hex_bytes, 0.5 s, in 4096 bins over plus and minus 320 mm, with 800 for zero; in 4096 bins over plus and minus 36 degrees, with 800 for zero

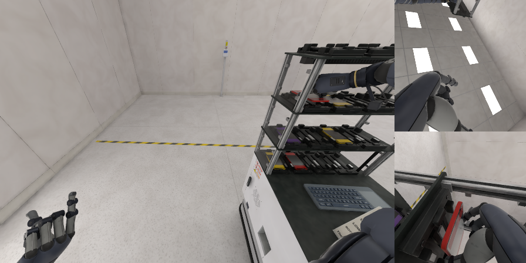R 520 205 597, 12 60 79, -99 0 15, 47, tips 15 6 125, 16 91 125, 7 45 62, -10 43 56, -22 42 50. L -351 329 160, -39 -55 74, -90 39 -19, 72, tips 15 12 123, 15 -106 123, 6 -44 74, -10 -41 66, -22 -39 59. Base. Head -20 34. Camera 680, 0 57 82, 100 0 0

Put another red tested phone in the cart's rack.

80281A88D7F67A780BACE800800800800800800800800800800800800800800800800800800800800800414800800800800800800800800800800800800800800800800800800800800
